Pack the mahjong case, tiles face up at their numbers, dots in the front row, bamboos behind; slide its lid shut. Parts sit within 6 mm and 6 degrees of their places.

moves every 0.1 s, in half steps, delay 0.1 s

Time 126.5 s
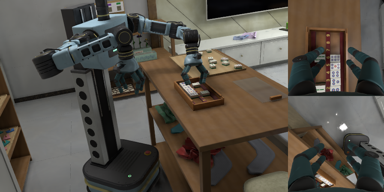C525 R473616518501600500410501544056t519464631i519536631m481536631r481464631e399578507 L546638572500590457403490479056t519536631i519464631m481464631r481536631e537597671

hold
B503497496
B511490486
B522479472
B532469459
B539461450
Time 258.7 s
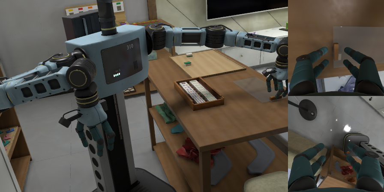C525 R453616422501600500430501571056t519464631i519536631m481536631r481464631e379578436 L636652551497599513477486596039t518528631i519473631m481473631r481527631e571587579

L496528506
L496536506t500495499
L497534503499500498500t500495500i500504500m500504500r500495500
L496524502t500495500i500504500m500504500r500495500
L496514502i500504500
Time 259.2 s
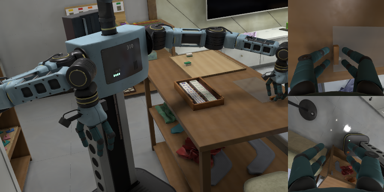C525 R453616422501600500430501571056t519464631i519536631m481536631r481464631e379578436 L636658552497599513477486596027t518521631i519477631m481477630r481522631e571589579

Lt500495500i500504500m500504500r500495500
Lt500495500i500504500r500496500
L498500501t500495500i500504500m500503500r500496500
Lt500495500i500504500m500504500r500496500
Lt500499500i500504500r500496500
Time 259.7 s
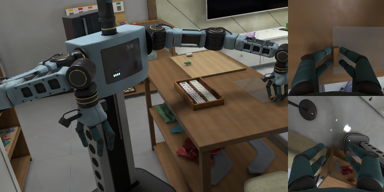C525 R453616422501600500430501571056t519464631i519536631m481536631r481464631e379578436 L636659552497599513477487596015t518514631i519483631m481482630r481516631e571590580

Lt500501500i500504501m500503501r500496501
Li500499500m500503501r500496500
L498496501m500504500r500501500
L498480501t500499500i500502500m500501500r500498499
L498458501t500488495i500519492m500517492r500481491
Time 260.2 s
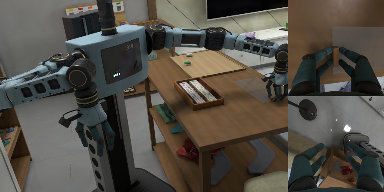C525 R453616422501600500430501571056t519464631i519536631m481536631r481464631e379578436 L636659552497599513477487596014t518515631i519484631m481485631r481514632e571590579

L498428501t500477488i500534480m500532480r500465479
L496400500t500471482i500542469m500541469r500457467
L487376490502500499500i500540470m500540470e503450516
L472366475i500539472m500538472
L447382447
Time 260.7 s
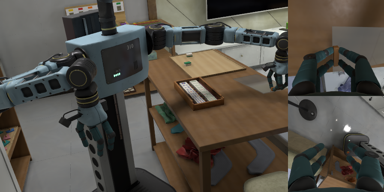C525 R453616423500600500430500571056t519464631i519536631m481536631r481464631e379578436 L636643551498599513477487597007t518512630i519488630m481488630r481512631e571585583

L422410418502500499500
L403444396
L392470385502500499500
L388488380502500499500
L385496377502500499500e505500461
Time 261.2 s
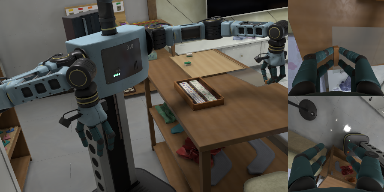C525 R453616422500600500430500571056t519464631i519536631m481536631r481464631e379578436 L621629534499599513477487597007t518512630i519488630m481488630r481512631e571580585

L385500377502500499500e507500445
L384500376502500499500e507498434
L382500376502500499500e503502425
L384500376e502502412
L385500377501502497500e495500407
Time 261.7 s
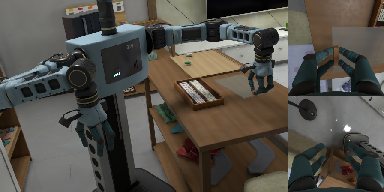C525 R453616422500600500430500571056t519464631i519536631m481536631r481464631e379578436 L600629511501599514477487596007t518512630i519488630m481488630r481512631e572580576

L385500379e489502398
L390506386e485502398
L398512398e481506404
L415526423e482508427
L436534451e486516452
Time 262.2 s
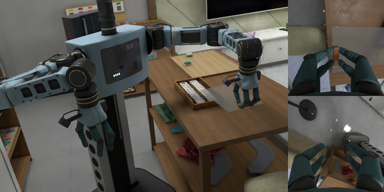C525 R453616422500600500430500571056t519464631i519536631m481536631r481464631e379578436 L579631489502599514478487597007t518512630i519488630m481488630r481512631e570580559

L461530475e491514469
hold
hold
L496502502502500499500m500538474r500458466
hold
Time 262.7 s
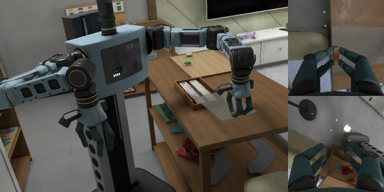C525 R453616422501600500430500571056t519464631i519536631m481536631r481464631e379578436 L573635484502599514478487597007t518512630i519488630m481488630r481512631e568582553

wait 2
L499498503503500501500
hold
L500506504
L499520509503498501500
L501538508
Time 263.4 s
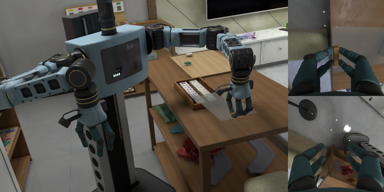C525 R453616422501600500430501571056t519464631i519536631m481536631r481464631e379578436 L572636484502599515478486596007t518512630i519488630m481488630r481512631e568582553

L500550504
L502556499501498502500
L501554497
L500548496
L497538499501500502500
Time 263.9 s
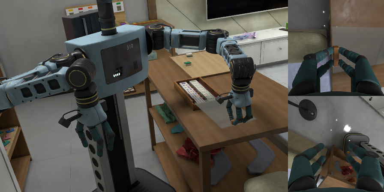C525 R453616422501600500430501571056t519464631i519536631m481536631r481464631e379578436 L573645484501599515476486596007t518512630i519488630m481488630r481511631e568586552

L496528500
L494518501500500504500
L493510503499500507500
L493506505497500508500
L496504510497500508500
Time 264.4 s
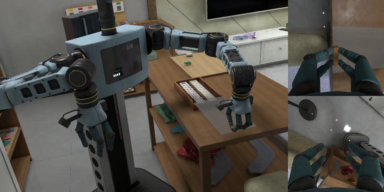C525 R453616422501600500430501571056t519464631i519536631m481536631r481464631e379578436 L572650484500599515477485596007t518511630i519488630m481487630r481511631e567589551

L495502519m500539472
L497500528
L497498534
L494498537
L492498543
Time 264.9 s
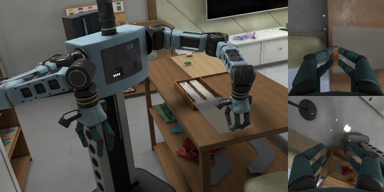C525 R453616422501600500430500571056t519464631i519536631m481536631r481464631e379578436 L571651487497599514477486596007t518511630i519488630m481487630r481510631e568590556

L492498538
hold
hold
hold
hold
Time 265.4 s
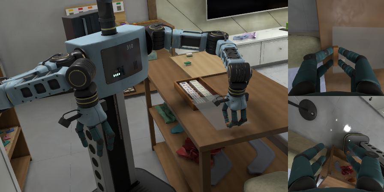C525 R453616422501600500430501571056t519464631i519536631m481536631r481464631e379578436 L570651493497599514477486596007t518511630i519488630m481487630r481510631e570590561

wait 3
L500498504
Le501490497
hold
Lt501474484i500540471r500459466
hold
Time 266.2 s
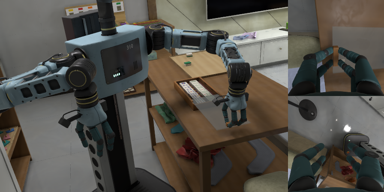C525 R453616422501600500430500571056t519464631i519536631m481536631r481464631e379578436 L570651493496599514477486596007t518511630i519488630m481487630r481510631e570589562

hold
hold
L494498522t500478488i500534478m500533479r500464473
L490498543t500484492i500527485m500525486r500471481
L484498570t500489496i500519491m500518492r500478488
L479498589t500492497i500515494m500513495r500482491
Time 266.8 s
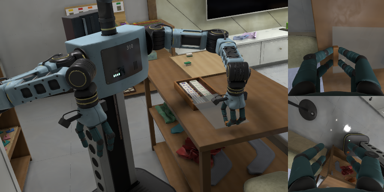C525 R453616422501600500430500571056t519464631i519536631m481536631r481464631e379578436 L570651496497599514477486596008t519511630i519487630m481487630r481511631e570588564

L476498606t500494498i500512495m500510496r500485493
L472500618t500495498i500511496m500508497r500487494
L470500628t500497499i500509496m500507497r500489495
L470502633i500509497m500507498r500491496
L469502635503502501500t500498500i500508498m500506499r500492497
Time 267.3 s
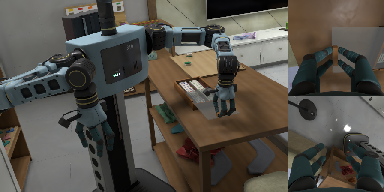C525 R453616422501600500430500571056t519464631i519536631m481536631r481464631e379578436 L565651516497599513477487596010t519511630i519485631m481485631r481511630e571588583

L470502633r500493497
L470504624t500499500i500507498m500505499
L474504613r500494497
L478504596r500494498
L482504580
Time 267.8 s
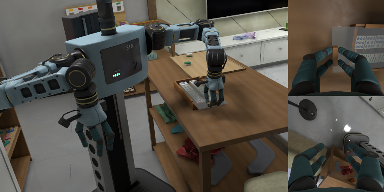C525 R453616422501600500430500571056t519464631i519536631m481536631r481464631e379578436 L560650539497599513478487597010t518512631i519485631m481485631r481511631e564585606

L487504560
L491504541
L495504528i500506498
L495504519
L498504516
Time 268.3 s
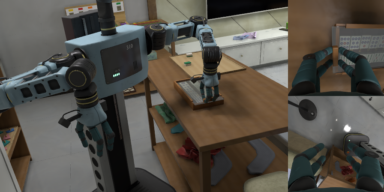C525 R453616422501600500430500571056t519464631i519536631m481536631r481464631e379578436 L558650549497599514478486596010t518512631i519485631m481485631r481512631e558582616

L498504512t500499500r500494498
hold
hold
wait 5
L499504507
L498504512
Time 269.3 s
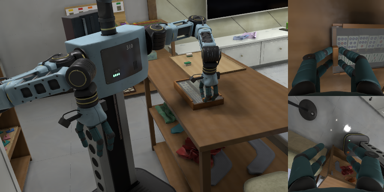C525 R453616422501600500430501571056t519464631i519536631m481536631r481464631e379578436 L557650550497599514478486596011t518512631i519485631m481485631r481512631e557581618

L498504512
hold
Lt500499499
Lr500495498
hold
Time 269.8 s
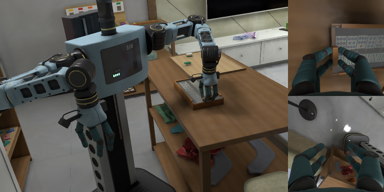C525 R453616422501600500430500571056t519464631i519536631m481536631r481464631e379578436 L557650551497599514478486596011t519512630i519485631m481484631r481511631e556581619

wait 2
L500506504500500500500i500504499m500503499r500497499
L501506502t500500501i500501500m500501500r500501500
L501504502t500502500i500498500m500498500r500502500
L501502502t500505500i500496500m500496500r500504500
L500494500t500511500i500489500m500490500r500513500
L500484500t500516500i500483499m500483499r500517500
L501460497i500488499m500488499
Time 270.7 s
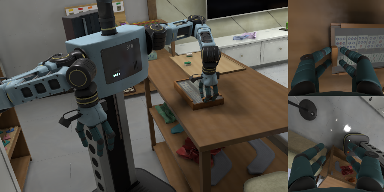C525 R453616423501600500430501571056t519464631i519536631m481536631r481464631e379578436 L557650551497599514478486596025t519519631i519478631m481478632r481518631e556581619

L501434493t500508500i500494500m500494499
L504400479i500500501
L508378464i500501500m500501500
L512370443i500501500
L517376428
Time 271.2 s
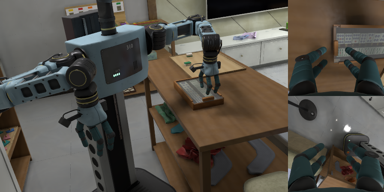C525 R453616423501600500430501571056t519464631i519536631m481536631r481464631e379578436 L558635548497599514478486596044t519530631i519470631m481469631r481530631e557580617

Re501500502 L516396426e553486414
L513420434
L509448455
L502472475
hold
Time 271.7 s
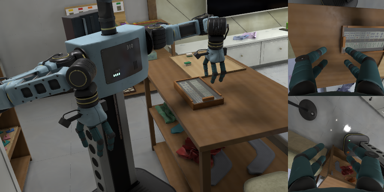C525 R453616422501600500430500571056t519464631i519536631m481536631r481464631e379578436 L561618535497599514478486596044t519530631i519470631m481470631r481530631e565578604

L499496498
hold
hold
hold
hold
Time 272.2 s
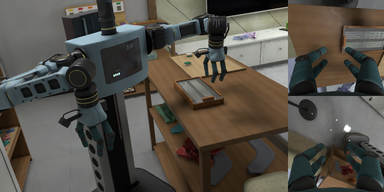C525 R453616422501600500430501571056t519464631i519536631m481536631r481464631e379578436 L561617535497599514478486596044t519530631i519470631m481470631r481530631e566578602

hold
hold
hold
hold
hold
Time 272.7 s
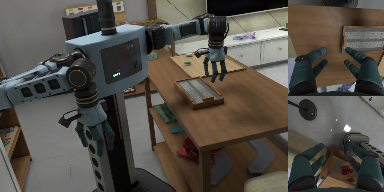C525 R453616422501600500430501571056t519464631i519536631m481536631r481464631e379578436 L561617535497599514478486596044t519530631i519470631m481470631r481530631e566578602

done
